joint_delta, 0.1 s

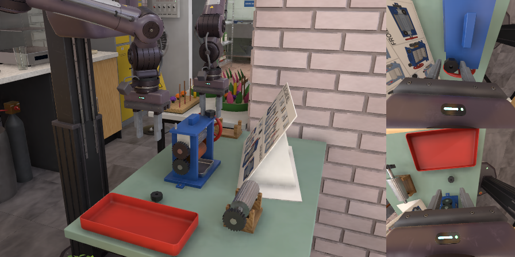R joints 79 57 -101 112 -74 -13 49, 402 -235 222, 0 0 -100, -100 -9 0, 44. L joints 99 17 -130 99 -52 2 -99, 436 82 198, 1 0 -100, -100 -2 -1, 46. Torso joints 925. Base. Camera 908 -932 552, -44 83 -35, 88 47 0

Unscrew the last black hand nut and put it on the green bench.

L500499500499500501499500 B500500500
